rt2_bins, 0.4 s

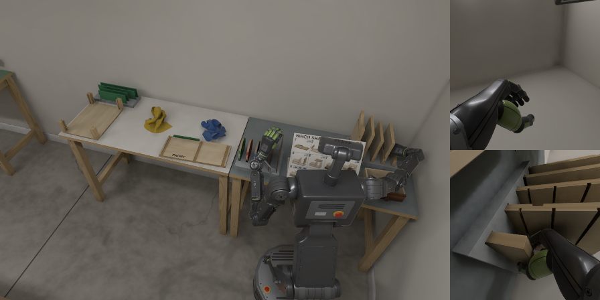R 562 -644 57, 61 -36 -71, 51 86 0, 14, tips 15 32 124, 24 60 125, 7 62 125, -10 40 63, -21 39 57. L 398 171 375, 68 -69 25, 19 -17 -97, 28, tips 15 -25 124, 22 -69 125, 4 -69 125, -13 -69 122, -28 -71 110. Base. Camera -861 494 1528, 70 -1 -71, 0 -100 1

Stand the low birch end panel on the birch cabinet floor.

0 128 128 133 128 128 128 255 128 128 128 128 128 128 128 128 128 128 128 126 128 128 126 128 128 128 128 128 128 180 128 128 128 128 128 128 128 128 128 128 128 128 128 128 128 128 128 128
